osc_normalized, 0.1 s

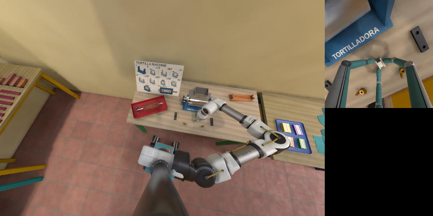R 436 -229 14, -1 0 -100, -81 -58 0, 29, tips 0 -21 199, 18 11 200, -18 10 199. Base. Camera 82 7 1019, 34 11 -93, 28 -96 -1

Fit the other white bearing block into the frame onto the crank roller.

[0.002, 0.000, 0.068, 0.000, 0.000, 0.000, 0.70, 0.000, 0.000, 0.000, 0.000, 0.000, 0.000, 0.000, 0.000, 0.000, 0.000, 0.000, 0.000]
